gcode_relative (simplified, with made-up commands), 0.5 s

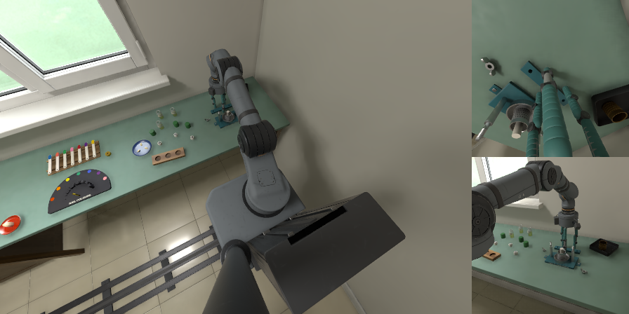R 707 -102 19, -1 0 -100, 100 0 -1, 59. Base. Camera -5 141 800, 39 -19 -90, -44 -90 0

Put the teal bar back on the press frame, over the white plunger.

G91 G1 X0.1 Y0.2 Z-3.2 A0.0 B0.0 C0.0 S46.3
